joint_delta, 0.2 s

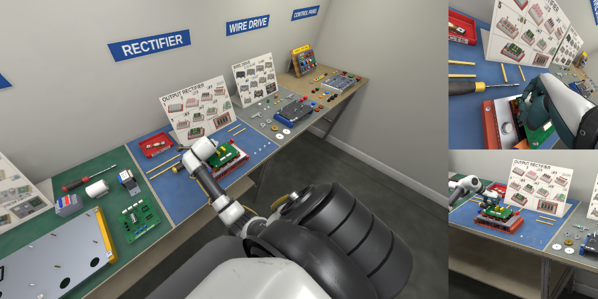R joints 13 3 96 -24 -76 40, 501 -319 82, 6 -5 -100, 75 -65 8, 0, tips 17 35 106, 19 56 108, 6 44 68, -10 41 61, -22 40 55. Torso joints 447. Base. Head -40 48. Camera 51 -54 699, 51 -43 -74, -64 -77 0

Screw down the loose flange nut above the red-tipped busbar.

R554451404344420709500t501504499i501496498m500500500r500500500l500500500 B500500500
